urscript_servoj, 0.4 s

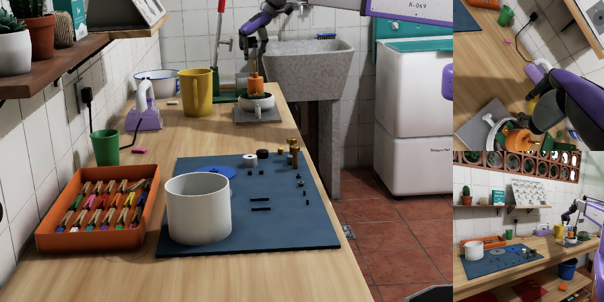R joints 67 97 154 24 -69 -55, 391 -625 219, -6 -12 -99, 95 -30 -2, 10, tips 15 27 122, 15 68 123, 6 36 87, -9 32 78, -18 33 70. Torso joints 687. Base. Camera 1371 894 513, -47 -82 -32, -86 51 -6
servoj([1.1747, 1.6908, 0.154, 0.4131, -1.2052, -0.9631])
rq_move(226)
set_thumb([0.015, 0.027, 0.122])
set_index([0.015, 0.068, 0.123])
set_middle([0.006, 0.036, 0.087])
set_ring([-0.009, 0.032, 0.078])
set_little([-0.018, 0.033, 0.070])
set_torso([0.687])
set_base([0.000, 0.000, 0.0000])

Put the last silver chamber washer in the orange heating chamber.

servoj([1.0509, 1.6588, 0.108, 0.4412, -1.1895, -1.0365])
set_thumb([0.015, 0.027, 0.123])
set_middle([0.006, 0.037, 0.087])
set_ring([-0.009, 0.032, 0.077])
set_little([-0.018, 0.032, 0.071])
set_base([0.000, 0.000, 0.0001])
